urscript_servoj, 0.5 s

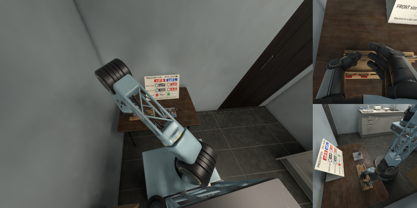R joints -40 58 -9 113 51 -26 81, 703 271 85, 60 -12 -79, -14 -99 4, 17, tips 0 -21 176, 30 18 178, 0 19 178, -30 19 178. Torso joints 598. Camera 14 188 1022, 61 -13 -78, -21 -98 0
servoj([-0.6979, 1.0095, -0.1522, 1.9674, 0.8946, -0.4511, 1.4170])
rq_move(227)
set_thumb([0.000, -0.021, 0.176])
set_index([0.030, 0.018, 0.178])
set_middle([0.000, 0.019, 0.178])
set_ring([-0.030, 0.019, 0.178])
set_torso([0.598])

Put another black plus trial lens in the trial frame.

servoj([-0.7103, 0.9579, -0.1702, 1.9947, 0.9188, -0.4268, 1.3870])
rq_move(254)
set_thumb([0.000, -0.018, 0.175])
set_index([0.030, 0.016, 0.178])
set_middle([0.000, 0.015, 0.178])
set_ring([-0.030, 0.017, 0.178])
